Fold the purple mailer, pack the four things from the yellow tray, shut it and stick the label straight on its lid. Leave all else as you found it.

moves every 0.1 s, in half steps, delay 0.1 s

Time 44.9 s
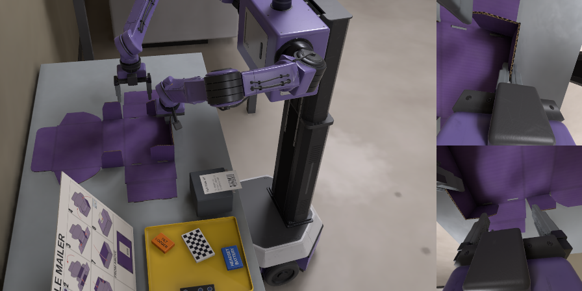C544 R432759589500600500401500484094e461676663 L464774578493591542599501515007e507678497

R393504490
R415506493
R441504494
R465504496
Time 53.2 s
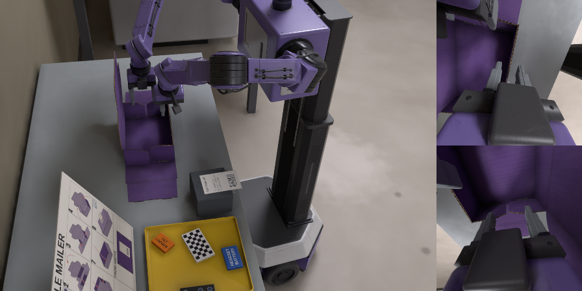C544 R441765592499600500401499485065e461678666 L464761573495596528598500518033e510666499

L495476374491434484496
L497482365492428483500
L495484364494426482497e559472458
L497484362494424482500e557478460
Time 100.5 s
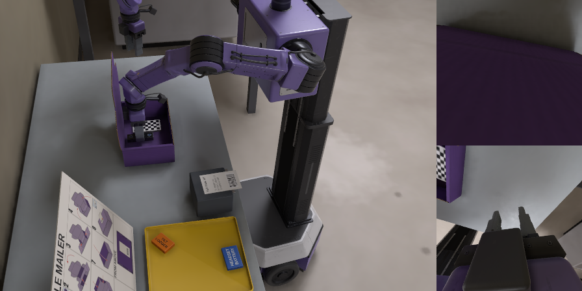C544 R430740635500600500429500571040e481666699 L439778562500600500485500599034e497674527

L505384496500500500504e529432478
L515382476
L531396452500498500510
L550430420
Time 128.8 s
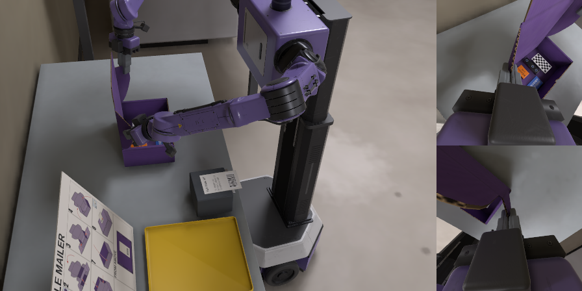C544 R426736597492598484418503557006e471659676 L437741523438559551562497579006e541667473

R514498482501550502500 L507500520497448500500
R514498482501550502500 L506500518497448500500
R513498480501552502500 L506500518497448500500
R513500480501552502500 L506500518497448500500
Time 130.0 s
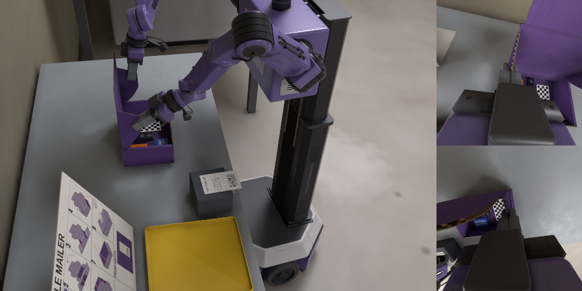C544 R433737589478597497489500599006e477644657 L441741532418556485482499598006e522644505

R537522500494508542500e566442445 L527524510494492542500
R541526502492502546500 L529528508494498545500
R542530506493494548500 L528530507493506548500
R540534510496488545500e595458394 L526532505490512547500
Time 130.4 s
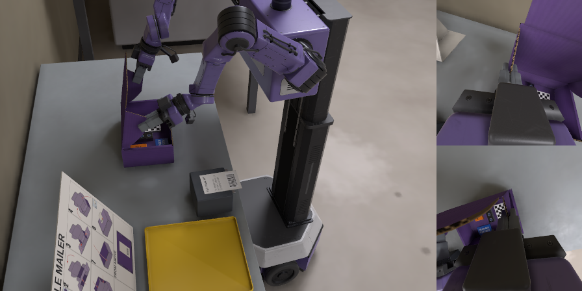C544 R437740588458591497498502600006e486636648 L445744533411538476473498596006e513648515

R534532512499484538500e573478410 L522530503490516540500
R527528512501484532500e532498443 L518526504490518533500e452566566
R521524512503486528500e496510475 L514522502489516526500e463562540
R516522508502486523500e472518493 L511518502490514523500e470560523
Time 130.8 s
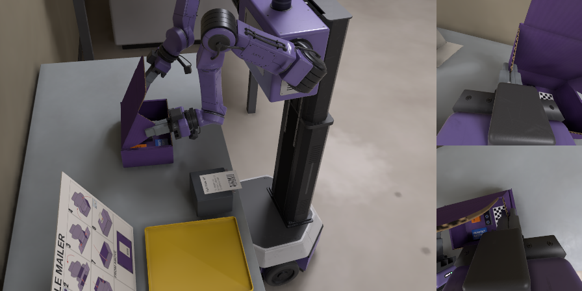C544 R443744590439579492490502599006e498631634 L449749533403516481480498598006e503657529

R511516504500490517500e473516500 L508514501492510516500e480544513
R506510501500494510500e481512502
Re488506501
R502502499
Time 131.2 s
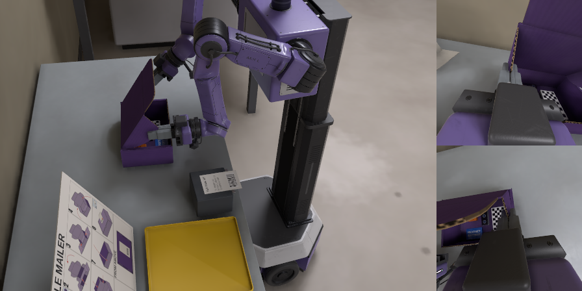C544 R445747591431572489484499599006e495633633 L451751533401505486486500599006e499665532

hold
hold
R500500500
hold
hold
hold
R500500500500500500520
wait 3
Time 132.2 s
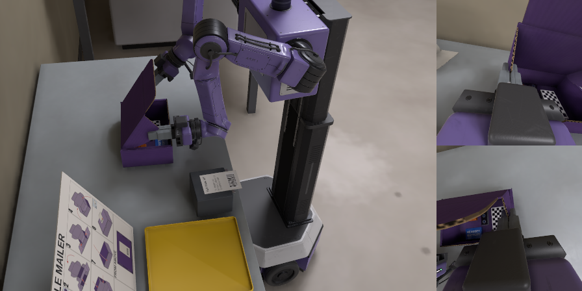C544 R445747591431571489483499599006e495633634 L451751533401504487487501599006e499665532

hold
hold
R500496500
R517480502e504490525
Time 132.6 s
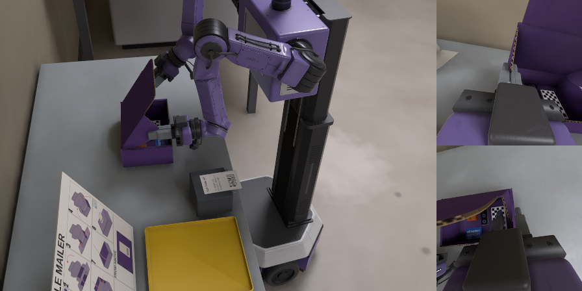C544 R445747591431571489483499599026e495633634 L451751533401505487487501599006e499665532

R535460506500500497500e506480555
R534444522508494487500e510472597
R519438538514486472505e514472632
R496436551522476459500e496492665
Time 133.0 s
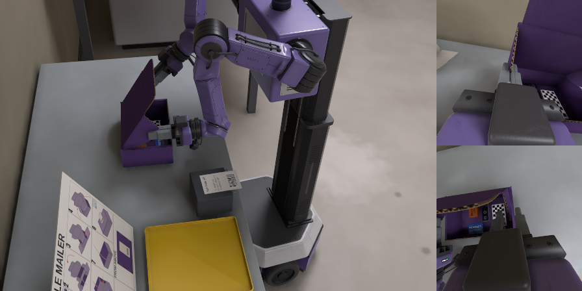C544 R449741593433574490482498598028e496631640 L451751533401505487487501599006e499665532

R483438558524470449504e477522682
R475440554526464448500e463546668
R472444546529460448505e459556633
R470444523529452458500
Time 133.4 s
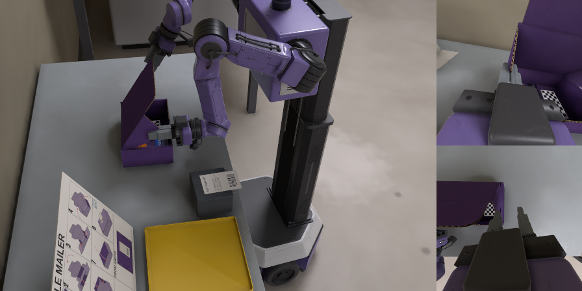C544 R447731601455589492466491594040e494631666 L451751533401505487487501599006e499665532

R466442498528444471505
R462444473527436482500
R459444456524432492505
R461448442523430498500e460520463
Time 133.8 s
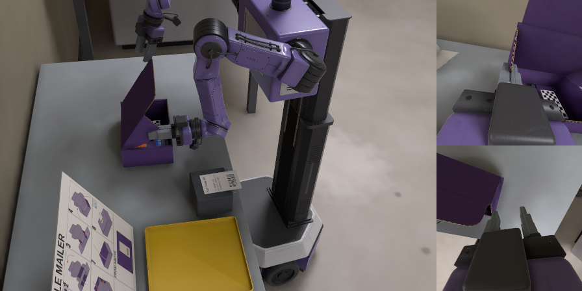C544 R441723601471596495438485577050e488638676 L451751534401504487487501599006e499665532

R467454432521428502500e462518453
R479464421522428506500e464516442
R491474412522428509500e471512432
R506484401523428510500e474512422
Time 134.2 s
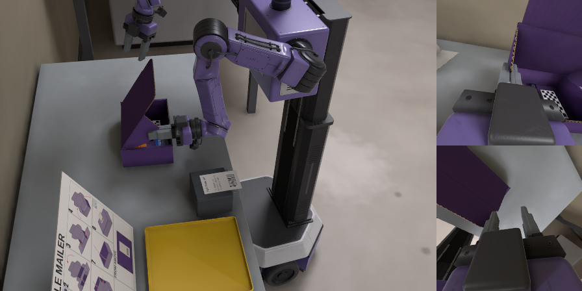C544 R436716590472596496414477546050e482641669 L451751534401504487487501599006e499665532

R514490392521430512500e478512417
R519494388521430514500e483514413
R522496389521430514500e485516414
R519498411516444511500
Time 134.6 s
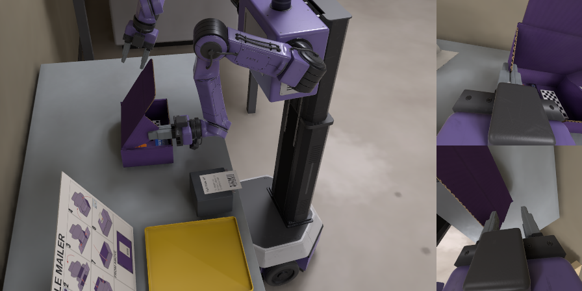C544 R438714574468595497406468507050e478643656 L451751534401504487487501599006e499665532

R511500444510464507500 L500500500
hold
hold
R502500499
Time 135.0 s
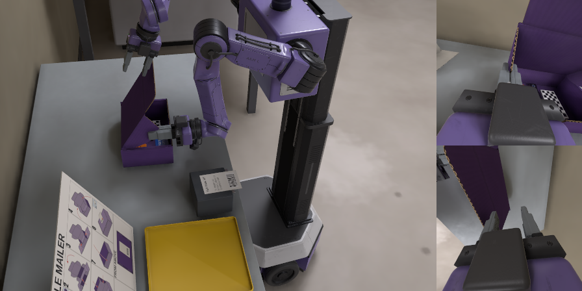C544 R440714565465594496407465486050e477645648 L451751533401504487487501599006e499665532

hold
hold
R512506503
R528518507
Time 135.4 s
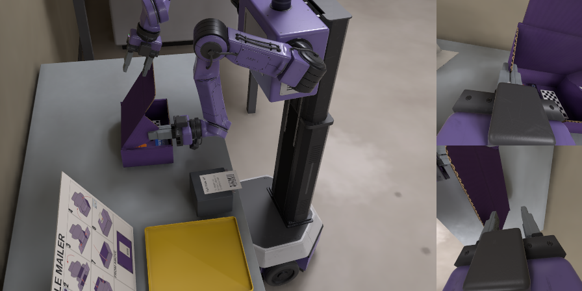C544 R440714565465593495408464486050e477645647 L451751533401505487487501599006e499665532

R538528507499500498500
R539534506501500494500
R534536505501500492500
R526540505502500489503
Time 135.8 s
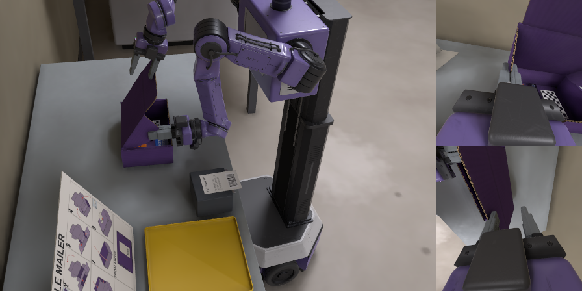C544 R445717566466594495407465486050e478644648 L451751533401504487487501599006e499665532

R520546503502500489500
R511550502502500489505e481524494
R506554501502500489500
R503556500503500490500
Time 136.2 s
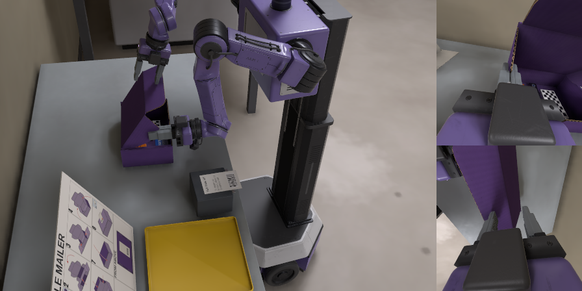C544 R449723566472596496405471485056e476645648 L451751534401505487487501599006e499665532

R501556502501502492500
R498556501501502492500
R493550500501500492500
R489546498
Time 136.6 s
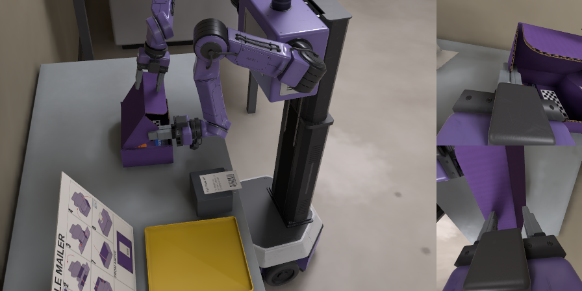C544 R449731566477597497404477486055e474649646 L451751533401504487487501599006e499665532

R484542499501500494500
R483538498500500497480
R482530499e486524495
R482524499 L500500500500500500514
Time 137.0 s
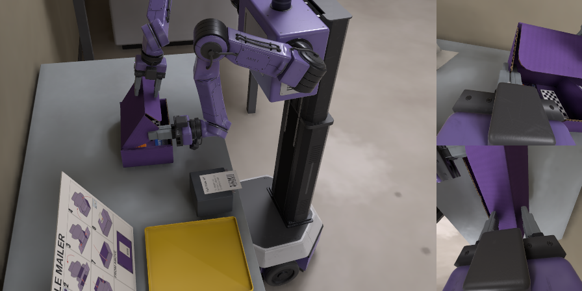C544 R447737566480598497403479485040e471653645 L451751533401505487487501599006e499665532

R490524500 L498498501500500500512
L500500500
R492512499 L524500502e498502501
L556498505e497504520
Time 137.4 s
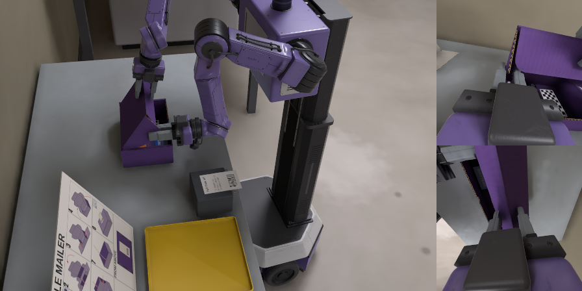C544 R446739566480598497403479485036e470655644 L451751534401504487487501599018e499665532

L571498484500488500500e496506518
L564496452500470500500
R504510502499500506500 L544494415500452500500
R512516503498500511500 L529494388500438500500
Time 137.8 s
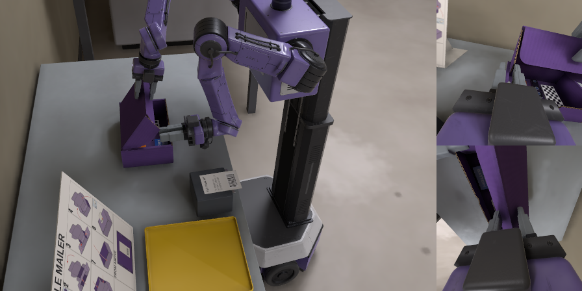C544 R445739565480598497403480485037e470655644 L461750531402505479479501598019e499666534

R521524504497500520500 L519492388496442498500
R528532504498500527500 L512490409489456496503
R532538506496500531500 L503484440480478490500
R532542506496500531500e526476465 L497482470471498484500
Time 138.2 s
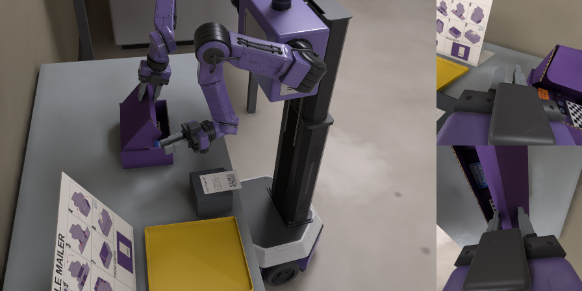C544 R448742566469595496406469486037e472652643 L464749515412505452453504588021e500665526

R532544506496500531500e526480458 L493478490467514480500
R529546506496500531500 L491478504463522478503
R526544505498500527500 L490478507462526476500e518460517
R525544504498500521504 L492478509462526476500
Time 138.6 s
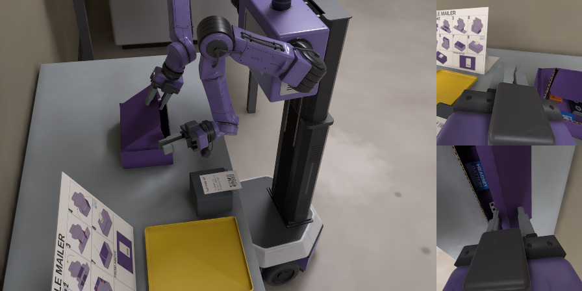C544 R453749567453588493413452487037e476649637 L463746513410506457460524588024e502660527

R524538505499500508500 L492480506464528475500
R524536505500498497506 L492478506465528476504
R522532503502498483500 L492480503462528476500
R521530504505500474506 L492484499462528476500
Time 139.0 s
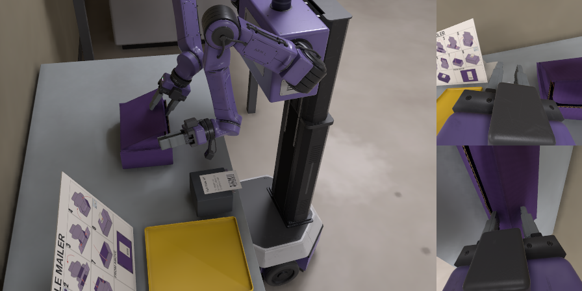C544 R457755567449585493415448487048e479648631 L461742514405510469477546586028e505654529

R520528503506500468500 L494492495462526476500e521468514
R520528503505500466505 L496502488463526478503e517474490
R517528502503500468500 L502510486463526478500e514482482
R514528502504500469500 L506516485464528475500
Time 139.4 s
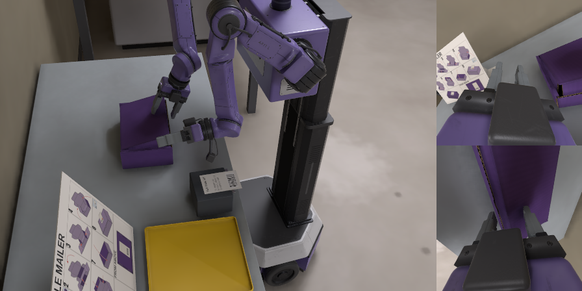C544 R460759568463593495408463486059e475652633 L460741513403517481496565576031e509648532

R511532502504500475503 L509520488464528475500
R508536501503500480500 L512520489464528475503e510488493
R506530501502500486500 L512520489462528476500e510488490
R504522502 L513520488463528478500e509488496
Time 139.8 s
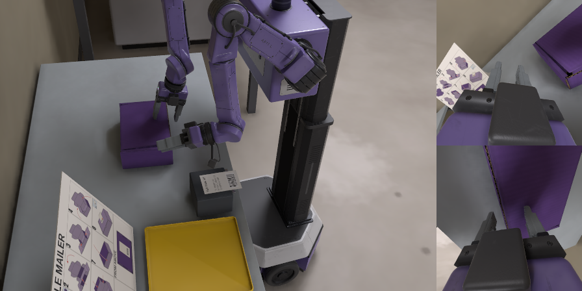C544 R461764568475597496404475486062e471658635 L462744511404527491516578561034e510647531

R503510500 L515520486463528478500e508490507
L516518485462526476500e514484495
L518516487462526476500e516482495
L518516487464526475500e514482502
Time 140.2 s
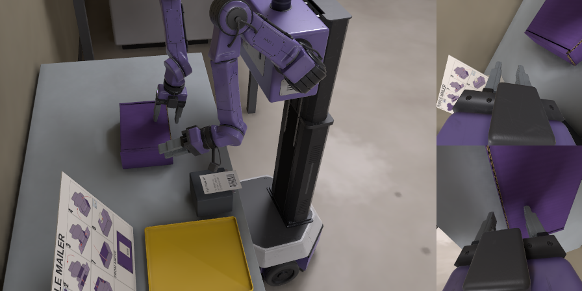C544 R462766568478597497404477486062e470660635 L464747509407538498534585540034e511645530

L519518486464528475500e516482501
L519518486464528475500e518482497
L519518486462528476500e514484505
L519516486463526478500e513486510
